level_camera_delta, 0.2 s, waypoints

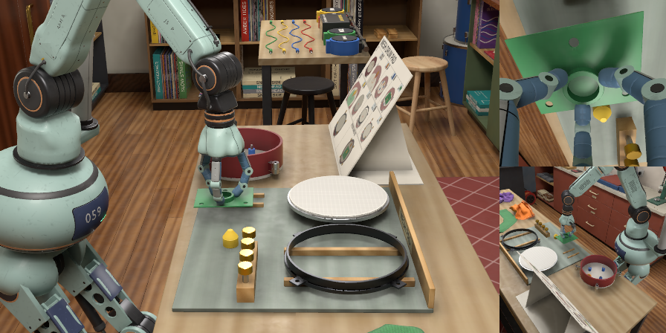R -70 606 1341, 1 100 0, 74 -1 -67, 35, tips 0 -25 146, 23 13 146, -23 13 146. Base. Camera 1538, -1 38 93, 100 3 0

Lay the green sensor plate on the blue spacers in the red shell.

R500480520495484494485t500511496i485492493m515491493 B500500500
